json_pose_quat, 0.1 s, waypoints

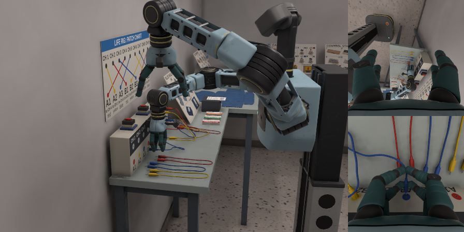R 519 -143 53, 0 0 -100, 10 100 0, 0, tips 18 -6 129, 19 6 129, -19 11 130, -19 -11 130. L 439 274 404, 2 -20 -98, 100 8 0, 112, tips 19 66 131, 19 -66 131, -19 -66 131, -19 66 131. Base. Camera 289 1290 638, 11 -95 -29, -99 -11 -1
{"right": {"position": [0.519, -0.143, 0.053], "rotation": [0.002, -0.049, -0.999, -0.001], "gripper": 0.000, "thumb": [0.018, -0.006, 0.129], "index": [0.019, 0.006, 0.129], "middle": [-0.019, 0.011, 0.130], "ring": [-0.019, -0.011, 0.130]}, "left": {"position": [0.439, 0.274, 0.404], "rotation": [0.076, 0.676, 0.729, -0.070], "gripper": 0.112, "thumb": [0.019, 0.066, 0.131], "index": [0.019, -0.066, 0.131], "middle": [-0.019, -0.066, 0.131], "ring": [-0.019, 0.066, 0.131]}, "base": [0.000, 0.000, 0.000]}

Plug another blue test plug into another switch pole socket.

{"right": {"position": [0.532, -0.143, 0.053], "rotation": [0.002, -0.048, -0.999, -0.001], "thumb": [0.019, 0.010, 0.120], "index": [0.019, -0.019, 0.113], "middle": [-0.019, -0.017, 0.113], "ring": [-0.019, 0.017, 0.113]}, "left": {"position": [0.439, 0.273, 0.404], "rotation": [0.076, 0.680, 0.726, -0.070]}}
